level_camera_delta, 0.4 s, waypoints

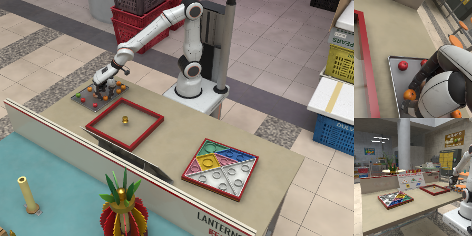R -368 1318 1677, 0 100 0, -96 0 -27, 10, tips 21 45 177, 22 90 179, 9 61 105, -14 57 94, -30 56 85. Base. Camera 1348, 2 66 75, 100 -2 0

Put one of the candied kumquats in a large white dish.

R500497500500500500490t501510497i502490497m500500494r500500494l501501495 B500500500
